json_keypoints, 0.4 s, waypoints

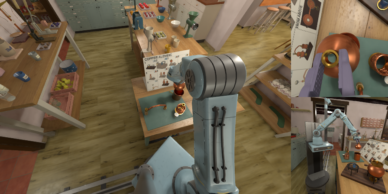R 515 390 1007, 64 -9 -77, -14 -99 0, 22. Camera -12 234 1548, 37 38 -84, 72 -70 0
{"arm": {"points": [438.3, 400.7, 1098.9, 517.5, 411.2, 1006.9, 511.7, 369.1, 1006.9]}}

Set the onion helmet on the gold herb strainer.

{"arm": {"points": [556.8, 328.2, 1131.0, 635.2, 337.4, 1039.2, 632.1, 304.8, 1039.1]}}
